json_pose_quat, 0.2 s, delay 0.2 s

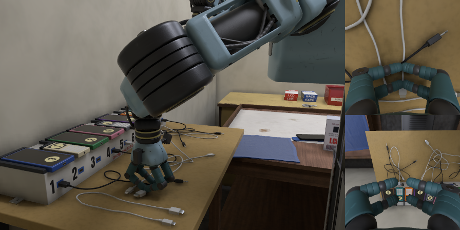R 375 -205 1125, 7 0 -100, -1 100 0, 13, tips 19 -15 109, 19 14 109, -19 15 109, -19 -15 109. L 371 191 844, 0 -3 -100, -98 21 0, 0, tips 19 5 109, 19 -8 109, -19 -5 109, -19 6 109. Base. Camera 79 779 1199, 36 -90 -24, -93 -37 -1
{"right": {"position": [0.375, -0.205, 1.125], "rotation": [0.033, -0.005, 0.999, 0.001], "gripper": 0.013, "thumb": [0.019, -0.015, 0.109], "index": [0.019, 0.014, 0.109], "middle": [-0.019, 0.015, 0.109], "ring": [-0.019, -0.015, 0.109]}, "left": {"position": [0.371, 0.191, 0.844], "rotation": [0.010, 0.630, -0.776, 0.010], "gripper": 0.000, "thumb": [0.019, 0.005, 0.109], "index": [0.019, -0.008, 0.109], "middle": [-0.019, -0.005, 0.109], "ring": [-0.019, 0.006, 0.109]}, "base": [0.000, 0.000, 0.000]}

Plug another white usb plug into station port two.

{"right": {"rotation": [0.032, -0.004, 0.999, 0.001], "gripper": 0.012}, "left": {"position": [0.371, 0.191, 0.847], "thumb": [0.019, 0.000, 0.105], "index": [0.019, 0.001, 0.104], "middle": [-0.019, 0.001, 0.104], "ring": [-0.019, -0.002, 0.104]}, "base": [0.000, 0.000, 0.001]}
